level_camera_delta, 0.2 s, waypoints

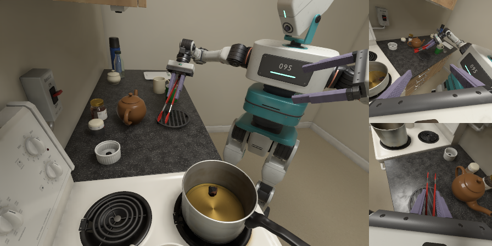R -25 387 840, -21 79 -58, -94 0 33, 30. L 364 174 534, -61 49 63, 46 -42 78, 128. Camera 524, 4 54 84, 100 -8 0

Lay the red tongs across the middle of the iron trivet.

R501505502501500499499 L500500500
